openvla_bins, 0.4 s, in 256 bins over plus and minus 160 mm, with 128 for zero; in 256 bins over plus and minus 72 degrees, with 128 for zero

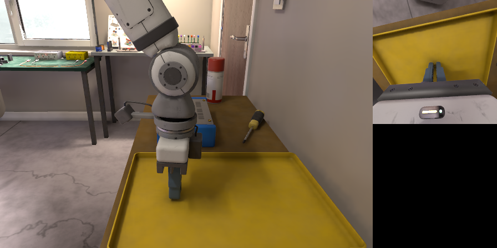R -21 121 486, -2 91 42, 7 -42 91, 7. Camera 332, 2 -91 -41

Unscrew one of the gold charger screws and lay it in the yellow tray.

127 128 128 128 128 128 40
